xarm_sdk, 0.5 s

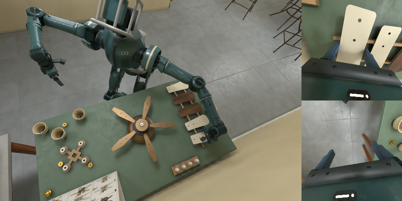R 381 -298 196, 0 0 -100, 56 83 0, 110. L 282 754 61, 0 0 -100, -77 -64 0, 70. Base. Camera 652 392 1024, -43 -8 -90, -40 91 11
right.set_servo_cartesian([380.6, -298.4, 195.8, 179.9, -0.3, 145.8])
right.set_gripper_position(850)
left.set_servo_cartesian([282.0, 754.1, 61.2, 179.8, 0.0, -50.4])
left.set_gripper_position(544)
base.move(0.0, 0.0, 0.0)

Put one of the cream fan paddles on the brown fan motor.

right.set_servo_cartesian([380.7, -298.5, 195.7, 179.9, -0.3, 145.8])
left.set_servo_cartesian([372.1, 649.5, 95.4, 179.8, -0.2, -87.4])
left.set_gripper_position(468)
